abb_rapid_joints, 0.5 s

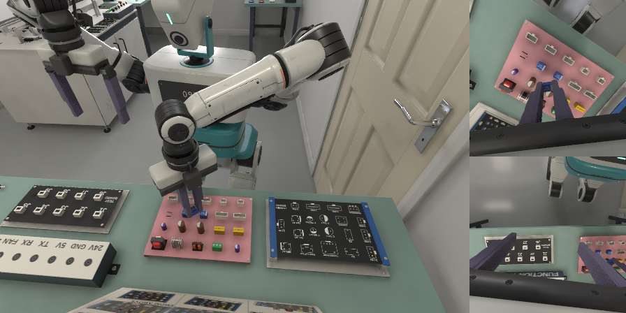R joints 155 36 -114 101 -38 100 -122, 334 -165 241, 0 0 -100, 0 100 0, 128. L joints 137 21 -127 97 -47 73 -76, 442 108 79, 0 -1 -100, -76 65 -1, 18. Torso joints 197. Base. Camera 753 302 583, -70 -19 -69, -25 97 -1
T_ROB_R: MoveAbsJ [154.7,35.9,-113.9,101.0,-37.9,99.5,-121.7], vmax, fine, tool0;
T_ROB_R: g_MoveTo 128.0;
T_ROB_L: MoveAbsJ [136.9,21.3,-127.0,96.8,-47.2,73.5,-76.3], vmax, fine, tool0;
T_ROB_L: g_MoveTo 18.1;
Set_torso [196.9];
Set_base [0.0,0.0,0.0];

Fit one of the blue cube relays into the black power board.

T_ROB_L: MoveAbsJ [135.6,31.5,-126.0,99.3,-53.1,77.9,-38.7], vmax, fine, tool0;
T_ROB_L: g_MoveTo 12.1;
Set_base [-0.1,0.0,0.0];
